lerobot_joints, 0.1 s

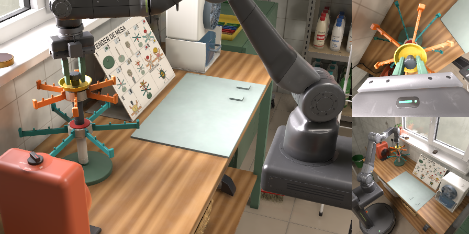R joints -25 50 42 0 88 68, 684 216 301, 0 0 -100, -69 -73 0, 30. Torso joints 537. Base. Camera 2 1255 859, 31 -82 -49, -94 -35 1
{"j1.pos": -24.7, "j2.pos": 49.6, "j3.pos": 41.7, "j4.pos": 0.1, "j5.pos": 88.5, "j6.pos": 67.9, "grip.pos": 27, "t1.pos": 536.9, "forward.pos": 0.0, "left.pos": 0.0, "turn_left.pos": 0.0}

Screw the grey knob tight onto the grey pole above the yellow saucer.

{"j1.pos": -24.7, "j2.pos": 49.5, "j3.pos": 41.8, "j4.pos": 0.0, "j5.pos": 88.5, "j6.pos": 94.2, "grip.pos": 19, "t1.pos": 536.9, "forward.pos": 0.0, "left.pos": -0.1, "turn_left.pos": 0.0}
